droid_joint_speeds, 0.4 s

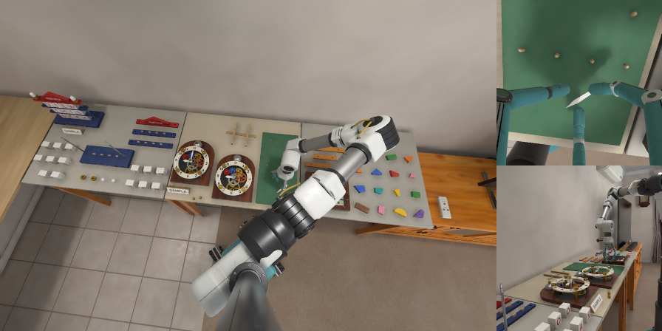R joints 4 97 -56 119 -115 42 13, 203 -429 72, 0 0 -100, -92 -40 0, 29, tips 0 -21 199, 18 10 199, -19 10 199. Torso joints 508. Base. Head -39 67. Camera 18 -48 1229, 30 -24 -92, -62 -78 0

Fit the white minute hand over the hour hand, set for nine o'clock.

[-0.07, 0.02, -0.08, -0.09, -0.01, -0.16, -0.17, 0.83, 0.000, 0.000, 0.000, 0.000, 0.000, 0.000, 0.000, 0.000, 0.000, 0.000, 0.000, 0.000, 0.000, 0.00, 0.00]
